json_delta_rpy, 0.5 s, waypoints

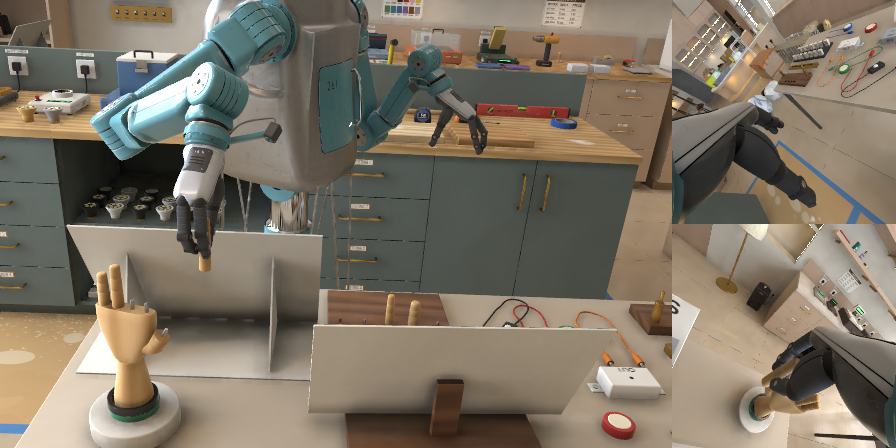R 186 -656 307, 0 0 -100, 17 -99 0, 6, tips 15 34 124, 24 58 126, 6 53 124. L 370 176 277, 0 0 -100, -100 0 0, 96, tips 15 12 123, 21 -106 124, 4 -106 125. Base. Camera 645 -1321 686, -33 86 -39, 92 38 5

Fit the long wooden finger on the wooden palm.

{"right": {"position": {"x": -79.5, "y": -58.9, "z": -18.0}, "rotation": {"roll": 0.0, "pitch": 0.2, "yaw": -13.0}, "grip": 0.00, "thumb": {"thumb_x": 2.0, "thumb_y": 10.0, "thumb_z": -3.0}, "index": {"index_x": -1.9, "index_y": -8.4, "index_z": -3.1}, "middle": {"middle_x": 0.7, "middle_y": -2.5, "middle_z": -0.9}}, "left": {"position": {"x": 0.3, "y": 0.3, "z": 0.5}, "rotation": {"roll": 0.2, "pitch": 0.0, "yaw": 0.0}}, "base": {"forward": 0.4, "left": 0.5, "turn_left": 0.1}}
